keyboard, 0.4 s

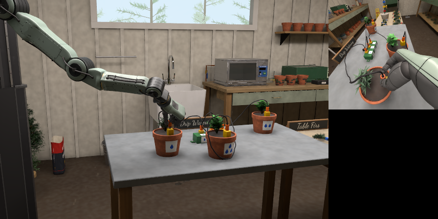R 31 367 1416, -23 77 60, 97 21 10, 2, tips 10 40 148, 24 67 149, 8 54 75, -14 52 68. Base. Camera 543, 0 21 98, 100 0 0

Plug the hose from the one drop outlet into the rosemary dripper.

> f5 x2 thumb -1 2 -1 index 0 -1 -1
